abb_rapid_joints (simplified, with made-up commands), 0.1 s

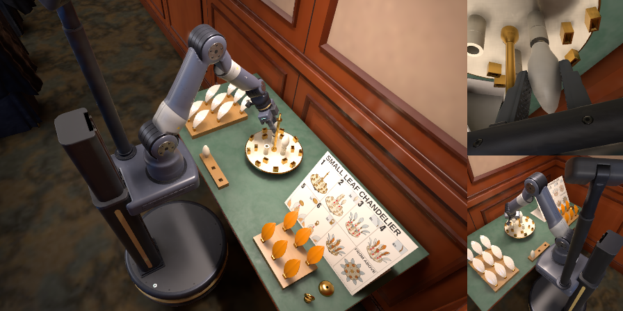R joints -7 43 93 -44 33 -93, 570 -19 133, 34 -34 -88, 70 71 0, 33. Torso joints 559. Base. Camera -55 -752 1096, 31 55 -78, 88 -48 1
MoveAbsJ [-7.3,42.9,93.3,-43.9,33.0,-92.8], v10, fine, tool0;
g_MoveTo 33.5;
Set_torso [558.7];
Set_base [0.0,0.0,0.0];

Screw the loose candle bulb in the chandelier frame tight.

MoveAbsJ [-9.2,46.1,86.7,-40.0,45.1,-79.3], v300, fine, tool0;
g_MoveTo 20.5;
Set_base [0.0,-0.1,0.0];
